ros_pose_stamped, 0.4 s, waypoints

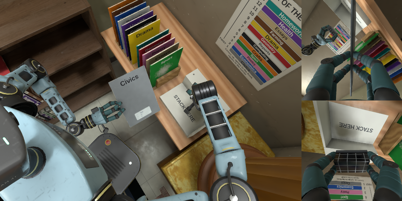R 589 -202 990, 35 -3 -94, 9 100 0, 68, tips 19 -42 131, 19 42 132, -19 42 132, -19 -42 132. L 339 56 920, 94 -35 0, 25 64 -73, 0, tips 19 8 130, 19 -8 131, -19 -8 131, -19 8 130. Base. Camera 239 -181 1724, 25 18 -95, 65 -76 3
right_pose: {position: {x: 0.5889, y: -0.2018, z: 0.9901}, orientation: {x: 0.047, y: 0.983, z: -0.008, w: 0.180}}
right_gripper: {position: 0.0678}
right_thumb: {thumb_x: 0.0186, thumb_y: -0.0420, thumb_z: 0.1311}
right_index: {index_x: 0.0186, index_y: 0.0421, index_z: 0.1319}
right_middle: {middle_x: -0.0186, middle_y: 0.0416, middle_z: 0.1321}
right_ring: {ring_x: -0.0186, ring_y: -0.0421, ring_z: 0.1320}
left_pose: {position: {x: 0.3391, y: 0.0561, z: 0.9195}, orientation: {x: -0.157, y: 0.689, z: -0.392, w: 0.589}}
left_gripper: {position: 0.0000}
left_thumb: {thumb_x: 0.0186, thumb_y: 0.0079, thumb_z: 0.1298}
left_index: {index_x: 0.0186, index_y: -0.0075, index_z: 0.1307}
left_middle: {middle_x: -0.0186, middle_y: -0.0080, middle_z: 0.1309}
left_ring: {ring_x: -0.0186, ring_y: 0.0076, ring_z: 0.1305}
base: {forward: 0.0000, left: 0.0000, turn_left: 0.000}

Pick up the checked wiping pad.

right_pose: {position: {x: 0.5369, y: -0.2009, z: 1.0093}, orientation: {x: 0.007, y: 0.985, z: -0.002, w: 0.173}}
right_gripper: {position: 0.0534}
right_thumb: {thumb_x: 0.0186, thumb_y: -0.0229, thumb_z: 0.1291}
right_index: {index_x: 0.0186, index_y: 0.0100, index_z: 0.1260}
right_middle: {middle_x: -0.0186, middle_y: 0.0095, middle_z: 0.1262}
right_ring: {ring_x: -0.0186, ring_y: -0.0099, ring_z: 0.1263}
left_pose: {position: {x: 0.3240, y: -0.0325, z: 0.9205}, orientation: {x: -0.265, y: 0.653, z: -0.501, w: 0.502}}
left_gripper: {position: 0.0005}
left_thumb: {thumb_x: 0.0186, thumb_y: -0.0110, thumb_z: 0.1188}
left_index: {index_x: 0.0186, index_y: 0.0237, index_z: 0.1094}
left_middle: {middle_x: -0.0186, middle_y: 0.0239, middle_z: 0.1088}
left_ring: {ring_x: -0.0186, ring_y: -0.0237, ring_z: 0.1088}
